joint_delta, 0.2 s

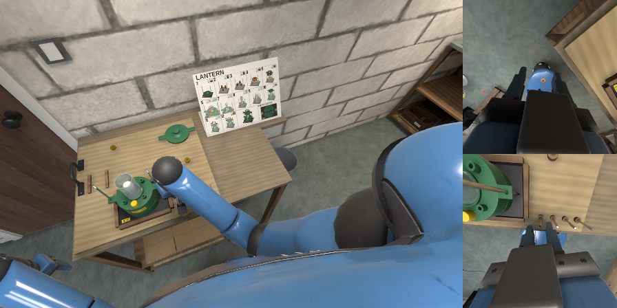R joints -39 12 111 -5 -112 22, 438 45 142, 20 5 -98, 24 -97 0, 26. L joints 45 -2 117 0 -111 -8, 327 462 82, 6 6 -100, 60 -80 -1, 54. Torso joints 721. Base. Camera 97 -26 815, 52 -20 -83, -36 -93 0

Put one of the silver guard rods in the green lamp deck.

R500497494500509501500 B500500500
